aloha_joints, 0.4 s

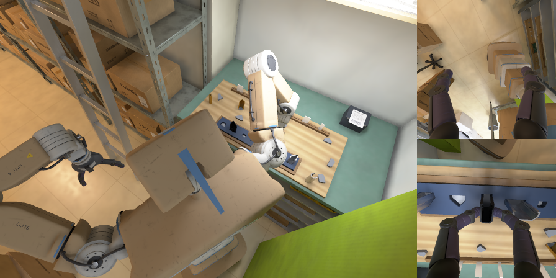R joints 124 18 114 137 44 0 98, 156 -493 87, 0 0 -100, 91 42 0, 18, tips 0 -17 145, 0 17 146. L joints 132 39 -105 122 -84 34 -99, 317 259 255, 0 0 -100, 0 -100 0, 126, tips 0 75 146, 0 -74 147. Torso joints 542. Base. Camera -139 47 979, 45 -27 -85, -51 -86 0
[2.312, 0.680, -1.824, 2.132, -1.460, 0.587, -1.728, 1.00, 0.000, 0.075, 0.146, 0.000, -0.074, 0.147, 2.171, 0.307, 1.981, 2.388, 0.769, 0.003, 1.707, 0.14, 0.000, -0.017, 0.145, 0.000, 0.017, 0.146, 0.542, 0.000, 0.000, 0.000]

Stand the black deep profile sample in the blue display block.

[2.312, 0.680, -1.824, 2.132, -1.461, 0.587, -1.729, 1.00, 0.000, 0.075, 0.146, 0.000, -0.074, 0.147, 2.173, 0.306, 1.979, 2.387, 0.769, 0.007, 1.707, 0.24, 0.000, -0.025, 0.145, 0.000, 0.025, 0.146, 0.542, 0.000, 0.000, 0.000]
